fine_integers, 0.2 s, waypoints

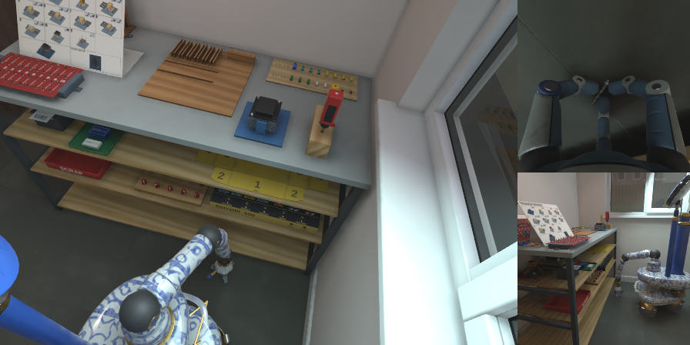R 462 -139 1, 0 0 -100, 89 45 0, 17, tips 0 -17 133, 14 8 133, -14 8 133. Base. Camera -126 -290 1628, 63 6 -78, 22 -97 10
46221,-13886,57,16412,26747,-16,1711,0,-1668,13284,1429,818,13263,-1437,816,13259,0,0,0

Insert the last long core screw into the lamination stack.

46221,-13889,65,16413,26742,-13,1712,0,-1653,13279,1471,788,13229,-1457,817,13272,-1,-3,0
